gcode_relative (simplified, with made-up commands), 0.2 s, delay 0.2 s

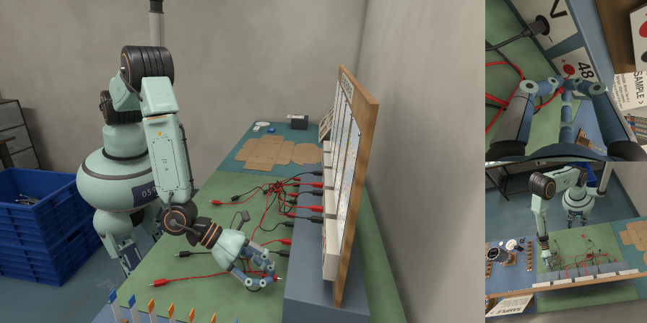R 635 -109 55, 81 31 -51, 54 -72 43, 3, tips 0 -12 146, 2 2 142, -11 7 146. Base. Camera 860 -543 556, -52 75 -40, 82 57 -1

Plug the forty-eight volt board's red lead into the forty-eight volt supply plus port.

G91 G1 X2.7 Y2.6 Z-0.3 A-0.2 B0.9 C0.4 S0.6
M100 (middle) 1.3 -0.6 -0.9
